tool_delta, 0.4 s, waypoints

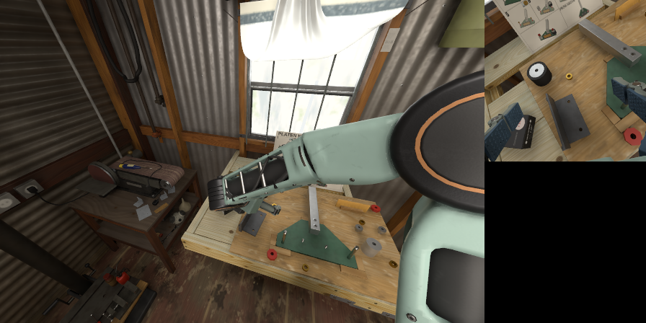R 73 478 425, 43 69 58, 77 5 -64, 138. Base. Camera 689, 0 58 81, 100 0 0

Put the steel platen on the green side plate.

R484436514512502479500
